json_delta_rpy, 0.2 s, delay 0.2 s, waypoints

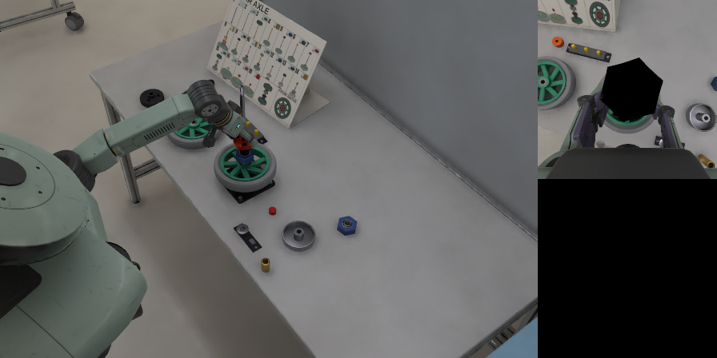R 834 151 187, 50 -4 -87, -7 -100 0, 59. Base. Camera -62 -613 1334, 53 40 -75, 60 -80 0

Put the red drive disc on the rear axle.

{"arm": {"position": {"x": -0.6, "y": 0.2, "z": -27.1}, "rotation": {"roll": 0.1, "pitch": -0.1, "yaw": 0.8}, "grip": 0.42}, "base": {"forward": 0.2, "left": 0.0, "turn_left": 0.0}}
